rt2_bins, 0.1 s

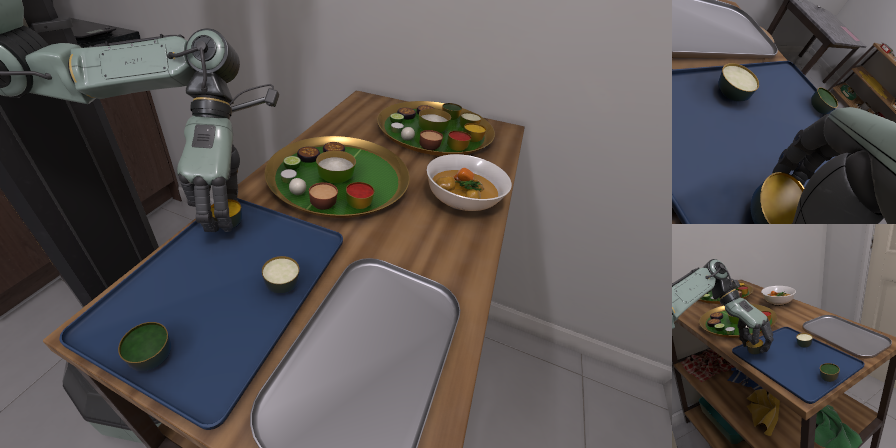R 405 105 37, 0 0 -100, 58 -81 0, 49, tips 20 21 149, 31 89 150, 8 90 150, -13 48 74. Base. Camera 874 -172 456, -46 60 -65, 77 63 4

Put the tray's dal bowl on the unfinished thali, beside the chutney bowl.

0 133 137 137 128 128 128 179 128 128 128 128 128 128 128 128 128 128 129 127 128 128 128
